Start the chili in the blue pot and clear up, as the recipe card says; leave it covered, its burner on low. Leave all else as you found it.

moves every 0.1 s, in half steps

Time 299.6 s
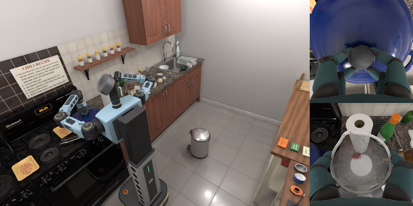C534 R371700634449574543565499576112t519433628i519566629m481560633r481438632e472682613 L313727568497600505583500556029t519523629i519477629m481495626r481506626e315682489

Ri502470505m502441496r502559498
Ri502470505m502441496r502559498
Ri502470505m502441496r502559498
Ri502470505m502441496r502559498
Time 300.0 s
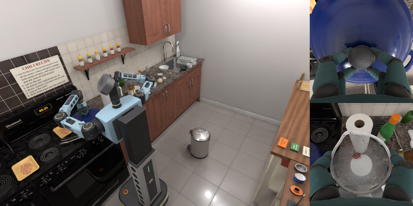C534 R371700634449574543565499576112t519433628i519566629m481560633r481438632e472682613 L313727568497600505583500556029t519523629i519477629m481495626r481506626e315682489

Ri502470505m502441496r502559498
Ri502470505m502441496r502559498
R498498498i502470505m502441496r502559498
Ri502470505m502441496r502559498
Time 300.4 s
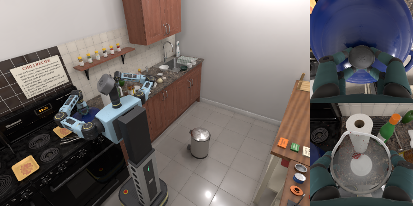C534 R371700634449574543565499576112t519433628i519566629m481560633r481438632e472682613 L313727568497600505583500556029t519523629i519477629m481495626r481506626e315682489

Ri502470505m502441496r502559498
Ri502470505m502441496r502559498
Ri502470505m502441496r502559498
Ri502470505m502442496r502559498
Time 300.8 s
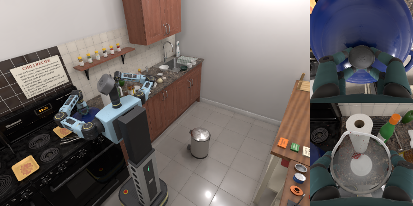C534 R371700634449574543565499576112t519433628i519566629m481560633r481438632e472682613 L313727568497600505583500556029t519523629i519477629m481495626r481506626e315682489

Ri502470505m502442496r502559498
Ri502470505m502441496r502559498
Ri502470505m502441496r502559498
Ri502470505m502441496r502559498
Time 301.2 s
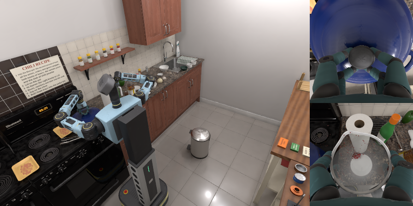C534 R371700634449574543565499576112t519433628i519566629m481560633r481438632e472682613 L314727568497600505583500556029t519523629i519477629m481495626r481506626e315682489

Ri502470505m502441496r502559498
Ri502470505m502441496r502559498
Ri502470505m502441496r502559498
Ri502471505m502441496r502559498
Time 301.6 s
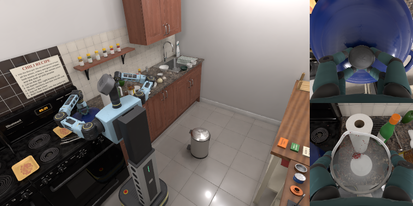C534 R371700634449574543565499576112t519433628i519566629m481560633r481438632e472682613 L314727568497600505583500556029t519523629i519477629m481495626r481506626e315682489

Ri502471505m502441496r502559498
Ri502471505m502441496r502559498
Ri502470505m502441496r502559498
Ri502471505m502441496r502559498
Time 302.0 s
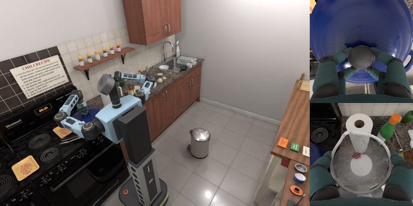C534 R371700634449574543565499576112t519433628i519566629m481560633r481438632e472682613 L314727568497600505583500556029t519523629i519477629m481495626r481506626e315682489

Ri502471505m502441496r502559498
Ri502471505m502441496r502559498
Ri502471505m502441496r502559498
Ri502471505m502441496r502559498
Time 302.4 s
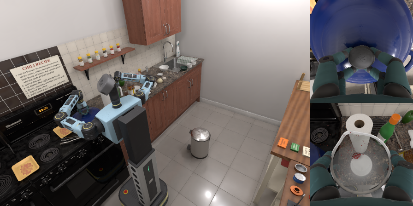C534 R371700634449574543565499576112t519433628i519567629m481560633r481438632e472682613 L314727568497600505583500556029t519523629i519477629m481495626r481506626e315682489

Ri502471505m502441496r502559498
Ri502471505m502441496r502559498
Ri502471505m502441496r502559498
Ri502471505m502441496r502559498
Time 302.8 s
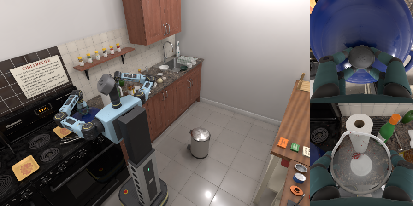C534 R371700634449574543565499576112t519433628i519567629m481560633r481438632e472682613 L314727568497600505583500556029t519523629i519477629m481495626r481506626e315682489

Ri502471505m502441496r502559498
Ri502471505m502441496r502559498
Ri502471505m502441496r502560498
Ri502471505m502441496r502560498
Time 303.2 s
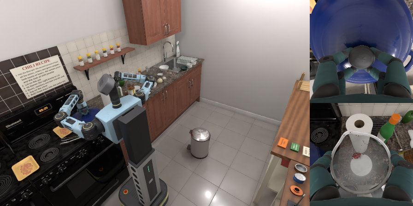C534 R371700634449574543565499576112t519433628i519567629m481560633r481438632e472682613 L314727568497600505583500556029t519523629i519477629m481495626r481506626e315682489

Ri502470505m502441496r502560498
R498490496i502470505m502441496r502559498 L496522496t499485496i500522493m500512493r500488493
R496474496i502470505m502441496r502560498 Lt500499500i500502500m500501500r500499500
R493448493i502471505m502441496r502560498 Lt500502500i500498500m500498500r500502500
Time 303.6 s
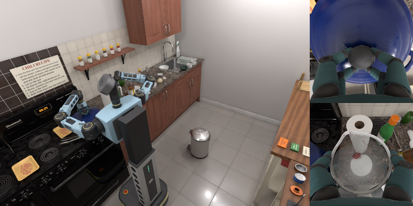C534 R371698634449574543565500576112t519433628i519567629m481560633r481438632e471682613 L314727568498600505583499556031t519524629i519477628m481495626r481507626e315682489

R489418493i502471505m502441496r502560498 Lt500504500i500496500m500496500r500504500
R487406493498502500500i502470505m502441496r502560498 Lt500510501i500489501m500484502r500516502
R489414493i502470505m502441496r502560498 Lt500517502i500480503m500467504r500530504
R491440493i502470505m502441496r502560498 L498518496t499520503i500476504m500461504r500536504
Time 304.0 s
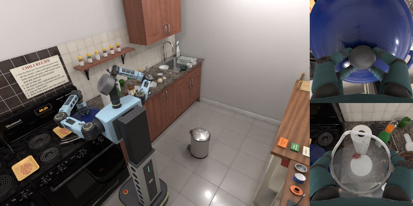C534 R370684633450575543565500576112t519433628i519567629m481560633r481438632e465678614 L313727568499600505583498556048t519535630i519471628m481483627r481521628e315683489

R494468495t498519505i502471505m502441496r502560498 Lt499518502i500475503m500460503r500535503
R496486498i502471505m502441496r502560498 Lt499504501i500478502m500465501r500529501
Ri502470505m502441496r502560498 Lt500493500i500481501m500471500r500517500
Ri502470505m502441496r502560498 L491520493t500491500i500485500m500477499r500496501
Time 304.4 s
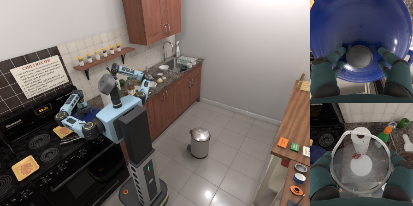C534 R370681633450575543565500576112t519433628i519567629m481560633r481438632e463676614 L315727568497600504583500556069t518543631i519458631m481447629r481552630e315682490

Ri502470505m502441496r502560498 L491510491t500498500i500495501m500498501r500494501
Ri502471505m502441496r502560498 L491494493t500495500i500503500m500515502r500487501
Ri502471505m502441496r502560498 L495466493m500518502r500494500
Ri502470505m502441496r502560498 L500440496i500505500m500515501r500494500
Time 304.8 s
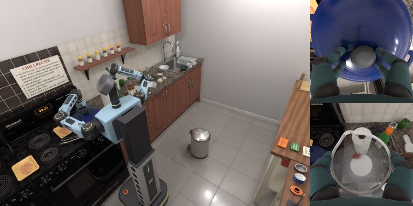C534 R368681633450575543565500576112t519433628i519567629m481560633r481438632e463676614 L312725568499600504583498556064t518538631i519458631m481457631r481541631e315682489

Ri502470505m502441496r502560498 L506422497t500498500i500505500m500506501r500495500
Ri502470505m502441496r502560498 L507430495t500496500i500506500m500505500r500494500
Ri502471505m502441496r502560498 L503456494t500486498i500521498m500520498r500479498
Ri502471505m502441496r502560498 Lt500501500i500502500m500502500r500499500
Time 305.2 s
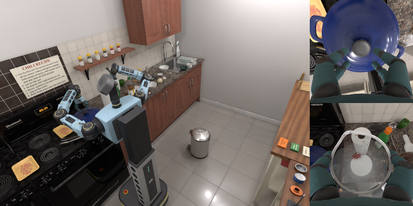C534 R370681633450575543565500576112t519433628i519567629m481560633r481438632e464676614 L313714568499600504583498556044t518530630i519470631m481469631r481530631e316676490

Ri502470505m502441496r502560498 Lt500504500
Ri502470505m502441496r502560498
Ri502470505m502441496r502560498 L502500496
Ri502471505m502441496r502560498
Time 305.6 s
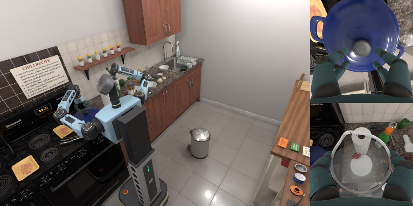C534 R369681633450575543565500576112t519433628i519567629m481560633r481438632e464676614 L313714568500600504583498556056t518537631i519464631m481463631r481536631e316676490

Ri502471505m502441496r502560498
R499498494i502470505m502441496r502560498 L501500494
R495498491i502470505m502441496r502560498
Ri502470505m502441496r502560498
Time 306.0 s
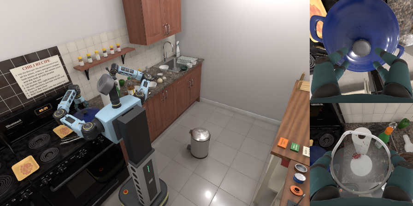C534 R369681633450575543565500576112t519433628i519567629m481560633r481438632e464676614 L313714568500600504583498556057t518537631i519464631m481463631r481537631e316676490

Ri502471505m502441496r502560498 L501500494
R501498494i502471505m502441496r502560498
Ri502470505m502441496r502560498
Ri502470505m502441496r502560498
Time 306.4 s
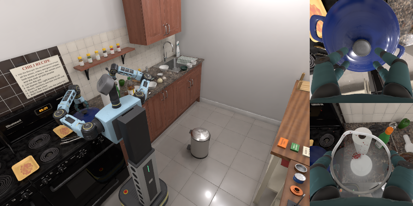C534 R368681632450575543565500576112t519433628i519567629m481560633r481438632e463676614 L313714567500600504583498556057t518537631i519464631m481463631r481537631e316676490

Ri502471505m502441496r502560498
Ri502471505m502441496r502560498 B499498501
Ri502470505m502441496r502560498 B497494504
Ri502470505m502441496r502560498 B493486509
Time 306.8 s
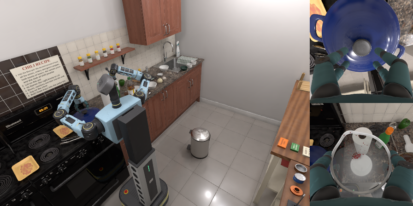C534 R368681632450575543565500576112t519433628i519567629m481560633r481438632e464676615 L314714567500600504582498557057t518537631i519464631m481463631r481537631e317676490

Ri502471505m502441496r502560498 B488478514
Ri502471505m502441496r502560498 B484470519
Ri502471505m502441496r502560498 B481464524
Ri502470505m502441496r502560498 B479457528
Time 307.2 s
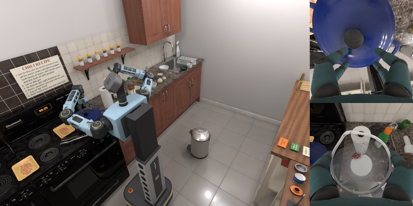C534 R374681634447575540560500580112t519433628i519567629m481560633r481438632e469676621 L323714566499600504579498561057t518537631i519464631m481463631r481537631e329676489

Ri502470505m502441496r502560498 B476452531
Ri502471505m502441496r502560498 B473446534
Ri502471505m502441496r502560498 B471442538
Ri502471505m502441496r502560498 B469438540
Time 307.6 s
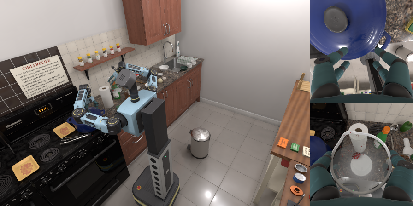C534 R382681638443575534552500586112t519433628i519567629m481560633r481438632e478676635 L339714565499600504572498569057t518537631i519464631m481463631r481537631e351676489

Ri502470505m502441496r502560498 B468436542
Rt499519505i502470505m502441496r502560498 B467434543
Ri502471505m502441496r502560498 B467433543
Ri502471505m502441496r502560498 B467432543
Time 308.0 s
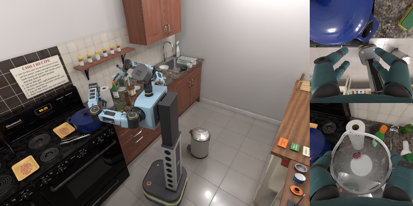C534 R393681645439575527541500591112t519433628i519567629m481560633r481438632e488676652 L358714567498600504563498577057t518537631i519464631m481463631r481537631e379676493

Ri502470505m502441496r502560498 B468433543
Ri502470505m502441496r502560498 B469435542
Ri502470505m502441496r502560498 B470439539
Ri502471505m502441496r502560498 B471443537
